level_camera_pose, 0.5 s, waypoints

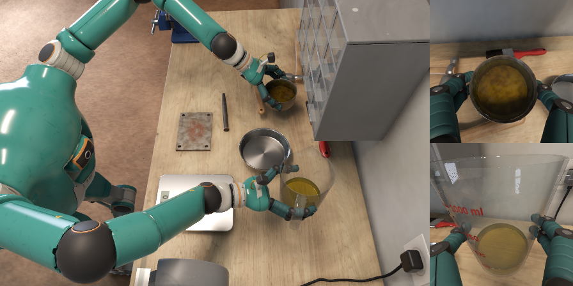R 159 725 337, 97 18 14, 15 -4 -99, 102, tips 0 -61 145, 12 58 147, -12 57 147. L 150 751 686, 72 68 -16, -22 0 -98, 95, tips 0 61 145, 12 -51 146, -12 -51 147. Camera 1721, -6 83 56, 100 7 0
R540681334597518514515496401102t500500500i500500500m500500500 L538688422572568484478500402095t500500500i500500500m500500500

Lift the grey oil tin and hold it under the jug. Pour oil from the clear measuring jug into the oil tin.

R542691333598517502503499400087t500531500i500479500m500479500 L543698427572567485479500402079t500494501i500506500m500507500
